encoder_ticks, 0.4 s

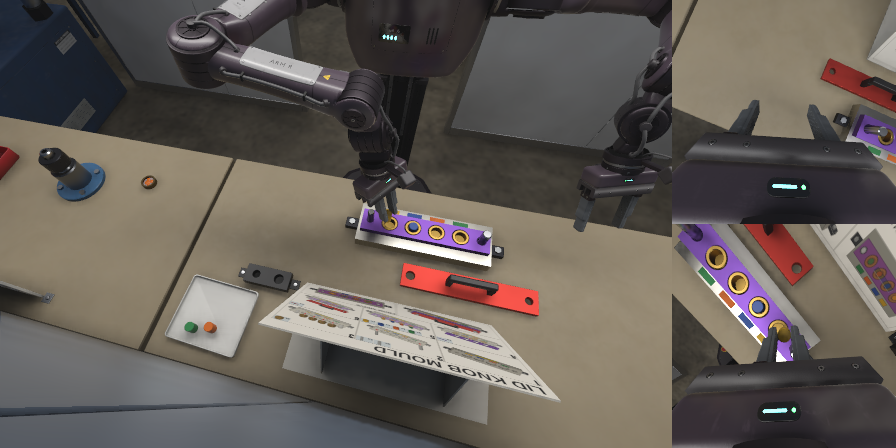R joints 91 29 -96 113 -67 -13 -58, 441 6 111, 22 26 -94, 77 -64 0, 19. L joints 119 105 -117 127 -70 -23 -58, 421 433 142, 49 12 -87, 25 -97 0, 70. Torso joints 755. Base. Camera 825 -18 767, -45 -12 -88, -17 98 -4
3084,2376,953,3335,1280,1904,1385,19,3399,3244,717,3495,1256,1788,1389,70,755,0,0,2048

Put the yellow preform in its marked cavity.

3055,2353,931,3320,1309,1878,1349,13,3399,3244,717,3495,1256,1788,1389,70,755,0,0,2048
